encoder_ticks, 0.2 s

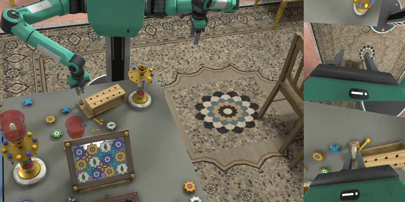R joints 105 40 -118 113 -86 69 -144, 523 -171 906, 0 1 -100, -55 84 1, 16. L joints 137 66 -102 104 -63 115 -40, 457 401 1260, 1 0 -100, -99 -14 -1, 65. Torso joints 607. Base. Camera 1793 105 2298, -66 6 -75, 1 100 7
3242,2498,709,3331,1071,2830,412,16,3612,2801,888,3231,1329,3358,1592,65,607,0,0,2048

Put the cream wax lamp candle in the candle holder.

3243,2498,709,3331,1071,2830,412,0,3612,2801,888,3231,1329,3358,1592,65,607,0,0,2048
